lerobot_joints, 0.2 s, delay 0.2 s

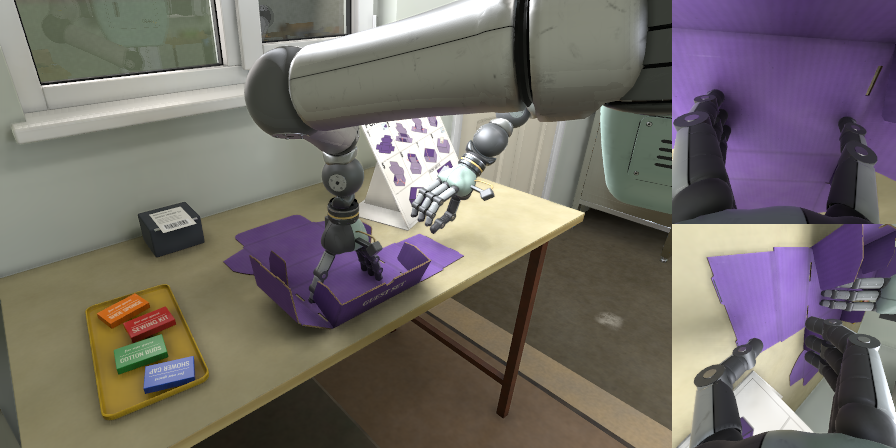R joints 66 67 -103 104 -23 11 43, 489 -209 68, 23 66 -72, 11 72 69, 49, tips 0 -34 145, 23 33 146, 0 33 147, -23 32 146. L joints 78 12 -109 76 -66 -6 53, 529 51 17, 0 -1 -100, 20 98 0, 126, tips 0 76 145, 23 -74 147, 0 -74 146, -23 -74 147. Torso joints 769. Base. Camera 35 621 544, 59 -66 -46, -75 -66 -2
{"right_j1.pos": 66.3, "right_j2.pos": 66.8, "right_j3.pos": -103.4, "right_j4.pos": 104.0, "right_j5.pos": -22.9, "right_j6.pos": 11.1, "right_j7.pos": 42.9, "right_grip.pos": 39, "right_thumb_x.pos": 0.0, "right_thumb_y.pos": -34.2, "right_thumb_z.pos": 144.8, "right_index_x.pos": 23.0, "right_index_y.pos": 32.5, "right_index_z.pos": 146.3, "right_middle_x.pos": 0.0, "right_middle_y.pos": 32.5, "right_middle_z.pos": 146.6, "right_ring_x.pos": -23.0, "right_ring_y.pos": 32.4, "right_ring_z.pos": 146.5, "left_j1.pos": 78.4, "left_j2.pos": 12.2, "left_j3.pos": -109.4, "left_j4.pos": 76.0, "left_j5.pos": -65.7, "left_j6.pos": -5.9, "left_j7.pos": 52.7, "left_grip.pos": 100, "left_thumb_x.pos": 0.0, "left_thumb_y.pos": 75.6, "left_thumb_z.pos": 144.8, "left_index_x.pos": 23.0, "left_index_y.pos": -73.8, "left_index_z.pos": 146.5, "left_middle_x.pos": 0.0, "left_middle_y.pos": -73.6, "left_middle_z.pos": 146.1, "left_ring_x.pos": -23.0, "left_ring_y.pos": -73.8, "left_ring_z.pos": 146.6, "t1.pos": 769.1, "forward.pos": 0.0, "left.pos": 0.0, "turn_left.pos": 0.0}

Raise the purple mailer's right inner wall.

{"right_j1.pos": 64.7, "right_j2.pos": 70.9, "right_j3.pos": -104.2, "right_j4.pos": 104.7, "right_j5.pos": -22.4, "right_j6.pos": 15.0, "right_j7.pos": 38.5, "right_grip.pos": 39, "right_thumb_x.pos": 0.0, "right_thumb_y.pos": -34.1, "right_thumb_z.pos": 144.9, "right_index_x.pos": 23.0, "right_index_y.pos": 33.4, "right_index_z.pos": 146.2, "right_middle_x.pos": 0.0, "right_middle_y.pos": 32.4, "right_middle_z.pos": 146.7, "right_ring_x.pos": -23.0, "right_ring_y.pos": 32.6, "right_ring_z.pos": 146.6, "left_j1.pos": 77.6, "left_j2.pos": 10.9, "left_j3.pos": -110.3, "left_j4.pos": 74.5, "left_j5.pos": -65.4, "left_j6.pos": -6.5, "left_j7.pos": 52.5, "left_grip.pos": 92, "left_thumb_x.pos": 0.0, "left_thumb_y.pos": 68.0, "left_thumb_z.pos": 148.0, "left_index_x.pos": 23.0, "left_index_y.pos": -69.8, "left_index_z.pos": 148.4, "left_middle_x.pos": 0.0, "left_middle_y.pos": -71.8, "left_middle_z.pos": 146.8, "left_ring_x.pos": -23.0, "left_ring_y.pos": -72.3, "left_ring_z.pos": 147.7, "t1.pos": 768.2, "forward.pos": 0.0, "left.pos": 0.0, "turn_left.pos": 0.0}
